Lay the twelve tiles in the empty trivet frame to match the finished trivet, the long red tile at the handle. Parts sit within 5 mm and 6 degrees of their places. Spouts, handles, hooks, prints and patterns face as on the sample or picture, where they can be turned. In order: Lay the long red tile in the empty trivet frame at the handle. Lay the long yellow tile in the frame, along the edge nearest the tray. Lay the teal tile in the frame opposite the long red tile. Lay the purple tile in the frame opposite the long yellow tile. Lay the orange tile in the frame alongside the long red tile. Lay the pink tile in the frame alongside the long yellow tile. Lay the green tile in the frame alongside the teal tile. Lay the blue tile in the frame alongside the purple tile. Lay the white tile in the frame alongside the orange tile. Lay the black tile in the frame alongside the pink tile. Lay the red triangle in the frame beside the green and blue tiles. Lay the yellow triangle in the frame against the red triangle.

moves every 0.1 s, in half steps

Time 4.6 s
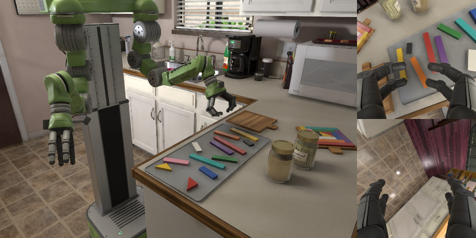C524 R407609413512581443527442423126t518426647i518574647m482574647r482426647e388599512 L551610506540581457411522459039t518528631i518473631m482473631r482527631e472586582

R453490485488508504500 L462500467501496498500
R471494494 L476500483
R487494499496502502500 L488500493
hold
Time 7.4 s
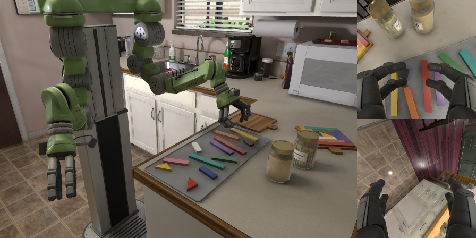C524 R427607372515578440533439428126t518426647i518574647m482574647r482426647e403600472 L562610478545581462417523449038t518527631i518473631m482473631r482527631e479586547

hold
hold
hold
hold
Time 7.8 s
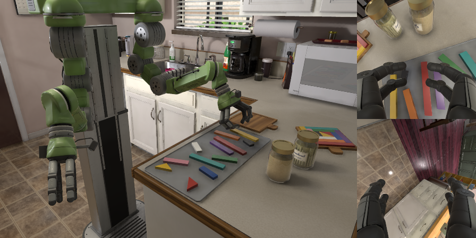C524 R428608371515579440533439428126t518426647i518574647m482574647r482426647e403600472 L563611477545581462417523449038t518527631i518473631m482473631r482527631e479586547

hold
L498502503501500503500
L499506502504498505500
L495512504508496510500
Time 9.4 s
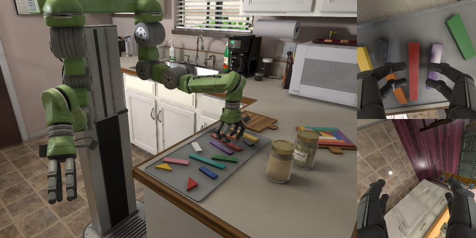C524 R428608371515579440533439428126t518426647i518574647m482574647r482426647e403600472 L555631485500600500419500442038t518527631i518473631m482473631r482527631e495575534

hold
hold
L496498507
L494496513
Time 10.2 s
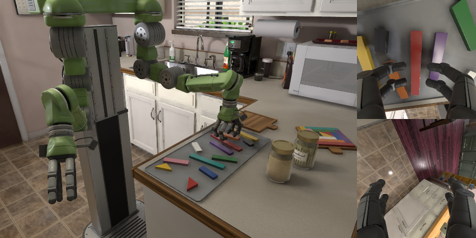C524 R428608371515579440533439428126t518426647i518574647m482574647r482426647e403600472 L552631490500600499419500442038t518527631i518473631m482473631r482527631e491576538

L496502510
hold
hold
hold
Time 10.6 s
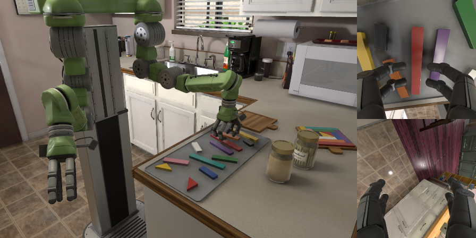C524 R428608371515579440533439428126t518426647i518574647m482574647r482426647e403600472 L552631491500600500419500441038t518527631i518473631m482473631r482527631e491576539

L499514502t500498500i500503500m500503500r500497500
L499528502t500495500i500505500m500505500r500495500
L499532502i500505500m500505500r500495500
L499524502i500505500m500505500r500495500
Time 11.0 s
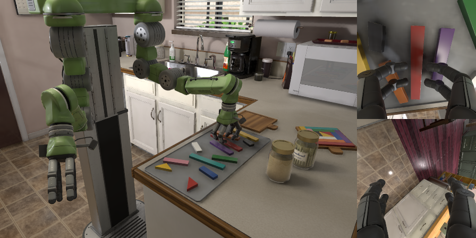C524 R428608371515579440533439428126t518426647i518574647m482574647r482426647e403600472 L552636491500600500419500441030t518523631i518477631m482477631r482523631e491578539

L499512502t500498500i500505500m500505500r500495500
Lt500498500i500505500m500505500r500495500
Lt500497500i500505500m500505500r500495500
Lt500496500i500505500m500505500r500495500
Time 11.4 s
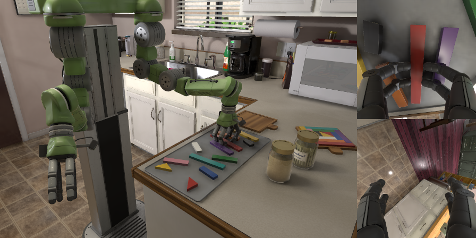C524 R428608371515579440533439428126t518426647i518574647m482574647r482426647e403600472 L552638491500600500419500441022t518520631i518482631m482482631r482518631e491579539

Lt500496500i500501500m500500499r500500499
Lt500496499m500500499r500500499
Lt500499498i500504498m500504498r500496498
Lt500498498i500508497m500507498r500494498
Lm500507497
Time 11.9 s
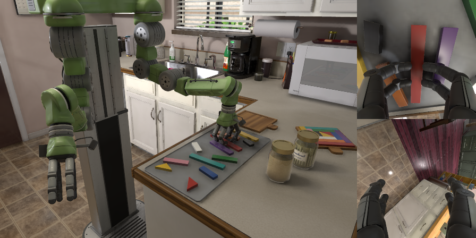C524 R428608371515579440533439428126t518426647i518574647m482574647r482426647e403600472 L552637491500600500419500441019t518518631i518484631m482483631r482518631e491578539

L499492502t500497498i500508496m500508497r500492497
L499482502t500496498i500508496r500491496
L504466505500504500500t500495497i500509495m500509496r500490495
L510454511500508500500i500510495r500489495
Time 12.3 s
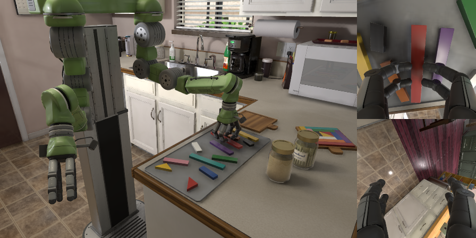C524 R428608371515579440533439428126t518426647i518574647m482574647r482426647e403600472 L553633492500600500418500443019t518518631i518484631m482484631r482518631e491577539

L528458527500520500500t500494497m500510495r500488494
Re501498498 L544470539500532500500i500511494m500511494r500487493e527498502
L553482547500538500500
L556486546500538500500
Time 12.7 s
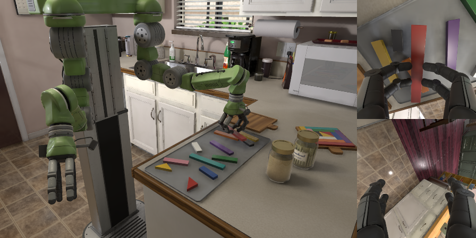C524 R428608371515579440533439428126t518426647i518574647m482574647r482426647e403600472 L562627499500600500407500463019t518518631i518484631m482484631r482518631e496576539

L556490546500538500500
L553494547501538498500
L552494546501536498500
L552494546501536498500
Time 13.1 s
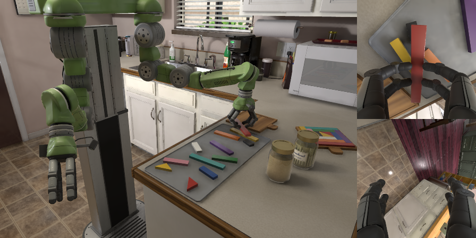C524 R428608371515579440533439428126t518426647i518574647m482574647r482426647e403600472 L574626509500600500401500489019t518518631i518484631m482484631r482518631e503575541

L553496547500538500500
L553498547498538499500
L554498545498538499500
L553500544501538498500
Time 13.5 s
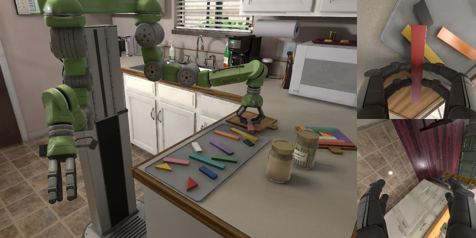C524 R428608371515579440533439428126t518426647i518574647m482574647r482426647e403600472 L585626518499600499401499517019t518518631i518484631m482484631r482518631e512574543

L553500544501538498500
L552502546501538498500
L552502546499538497500
Re501498498 L552502546499538497500e545496514
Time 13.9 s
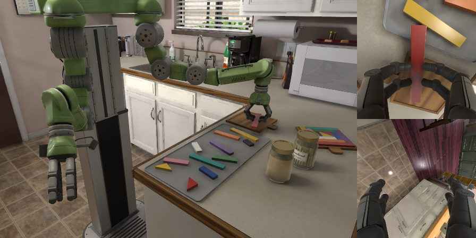C524 R428608371515579440533439428126t518426647i518574647m482574647r482426647e403600472 L597627527499600500410500543019t518518631i518484631m482484631r482518631e521573545

L553504544500538500500
L551506543500536500500m500511495r500486492
L544508539499532497500
L533512530499526497500
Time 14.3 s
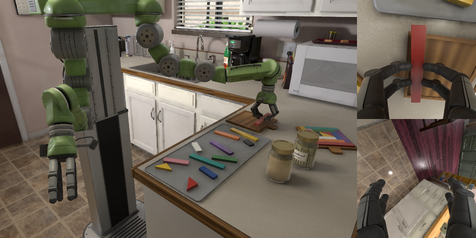C524 R428608371515579440533439428126t518426647i518574647m482574647r482426647e403600472 L607630536499600499423500564019t518518631i518484631m482484631r482518631e531570548

L521510520501516498500
L512508512501510498500
L503504507
L499500502
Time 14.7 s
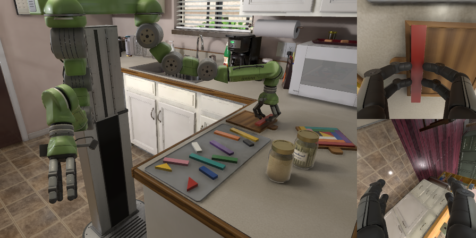C524 R428608371515579440533439428126t518426647i518574647m482574647r482426647e403600472 L610631538499600500428500569019t518518631i518484631m482484631r482518631e534568549

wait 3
L496498500
L495498497
hold
hold
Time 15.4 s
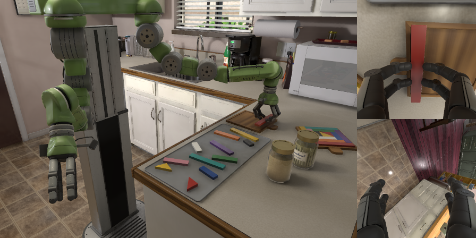C524 R428608371515579440533439428126t518426647i518574647m482574647r482426647e403600472 L610632538500600500427500569019t518518631i518484631m482484631r482518631e534569549

hold
L499502502502500497500
L502508501505502496500
L500514500505502496500
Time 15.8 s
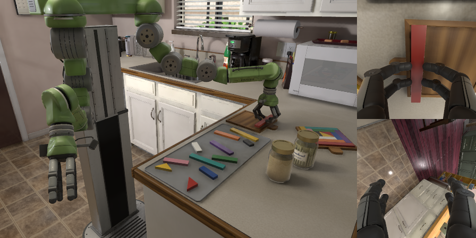C524 R428608371515579440533439428126t518426647i518574647m482574647r482426647e403600472 L611633538501600502428500569019t518518631i518484631m482484631r482518631e533570549

L498514499503500495500
L494510499
L495502497
L495502497498500503500i500511495m500510496r500486491
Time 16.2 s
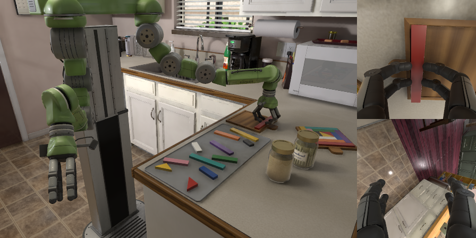C524 R428608371515579440533439428126t518426647i518574647m482574647r482426647e403600472 L610635537503600503428500569019t518518631i518484631m482484631r482518631e532572548

L496504500494500506500
L499502502
L502500501
hold
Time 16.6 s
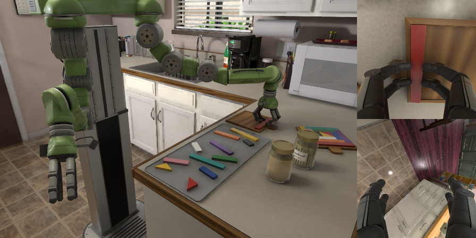C524 R428608371515579440533439428126t518426647i518574647m482574647r482426647e403600472 L611636537500600500428500569018t518518630i518483632m482483632r482517630e534570549

L498496499500500500500
Li500512493m500511494
hold
Lt500496499i500510495m500509496r500490495
L497500501t500499500i500503499m500503499r500496499
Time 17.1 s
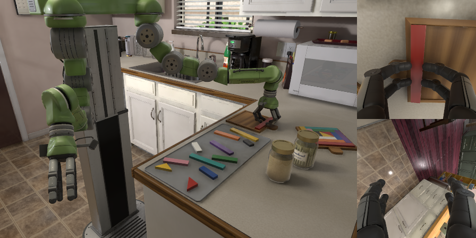C524 R428608371515579440533439428126t518426647i518574647m482574647r482426647e403600472 L611636537500600500428500569018t518518630i518483632m482483632r482517630e534570549

Lt500501500i500499500m500499500r500501500
L497500501t500501500i500498500m500498500
Lt500502500i500497500m500497500r500502500
L497492501t500503500i500497500m500497500r500503500
